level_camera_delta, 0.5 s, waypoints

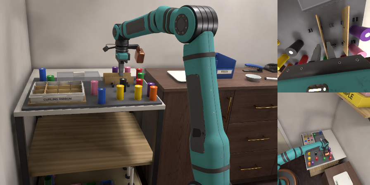R -74 406 1347, 0 100 0, -24 0 97, 20. Camera 481, 2 35 93, 100 -6 0

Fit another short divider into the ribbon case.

R499531500
